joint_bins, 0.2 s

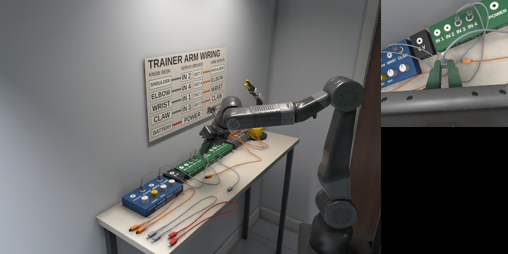R joints -15 12 85 -17 56 57, 570 16 963, 49 -12 -86, -54 -82 -20, 11. Torso joints 220. Base. Camera 247 1079 1463, 32 -89 -34, -94 -33 -1

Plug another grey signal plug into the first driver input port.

126 132 137 103 106 125 0 128 128 128 128
